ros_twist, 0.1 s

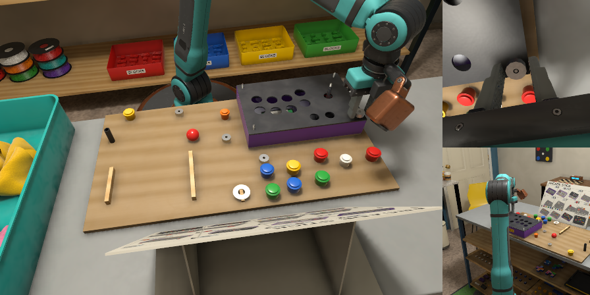R 715 226 87, -1 0 -100, 30 95 -1, 32. Camera 1074 -308 610, -61 25 -75, 45 89 -6

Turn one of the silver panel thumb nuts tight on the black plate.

twist: {linear: {x: 0.000, y: 0.000, z: 0.004}, angular: {x: 0.03, y: 0.02, z: 2.00}}
gripper: {position: 0.032}
